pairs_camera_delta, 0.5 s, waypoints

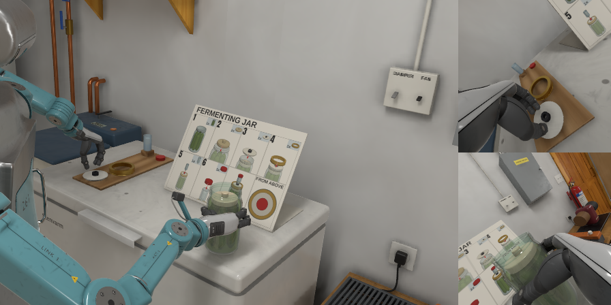R -13 153 1207, 2 -15 99, 100 8 0, 87, tips 15 -5 125, 21 97 125, 5 98 126. L -456 36 1561, -7 94 35, -51 27 -82, 30, tips 15 -24 124, 21 -69 125, 5 -70 126. Base. Camera 667, 7 -94 -35

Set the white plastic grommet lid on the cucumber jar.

R: position x=+0 y=+0 z=+0 rotation rx=+0.0 ry=+0.1 rz=-0.2 grip=-15 thumb thumb_x=-1 thumb_y=+32 thumb_z=+2 index index_x=-1 index_y=-30 index_z=+0 middle middle_x=+0 middle_y=-14 middle_z=+0 | L: position x=+7 y=+27 z=+17 rotation rx=+0.0 ry=+0.0 rz=+0.0 grip=-9 thumb thumb_x=+0 thumb_y=-5 thumb_z=+0 index index_x=+0 index_y=+4 index_z=+1 middle middle_x=+0 middle_y=+6 middle_z=+0 | base forward=+0 left=+0 turn_left=+0.0
